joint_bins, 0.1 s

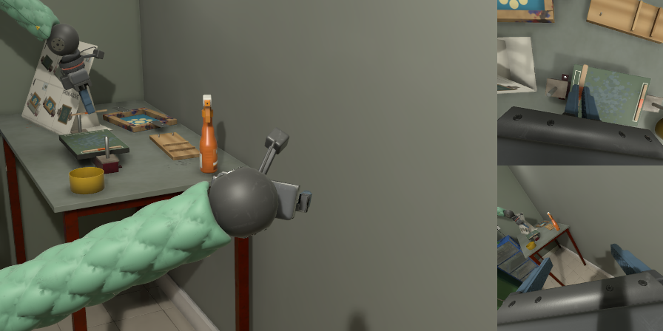R joints 19 26 4 91 93 -81 124, 817 -336 242, 34 90 -27, 91 -39 -13, 110. L joints -5 99 -36 103 -101 33 32, 542 766 116, 28 6 -96, 22 -98 0, 7. Torso joints 755. Base. Camera 584 -1394 639, 18 93 -31, 98 -19 -1

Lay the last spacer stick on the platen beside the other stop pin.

128 128 128 128 128 128 128 255 127 125 127 127 125 127 129 11 128 128 128 128
